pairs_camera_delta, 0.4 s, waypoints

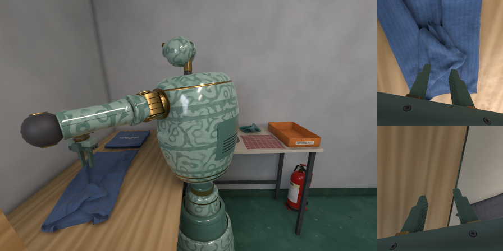R -48 -59 1456, -7 90 43, 94 -8 32, 43. L -457 173 809, 4 95 31, 98 3 -21, 32. Base. Camera 1357, -4 -95 -31

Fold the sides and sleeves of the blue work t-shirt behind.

R: position x=+0 y=+0 z=+0 | L: position x=-1 y=-7 z=+22 rotation rx=+0.0 ry=+1.8 rz=+0.6 | base forward=+0 left=+3 turn_left=+1.9
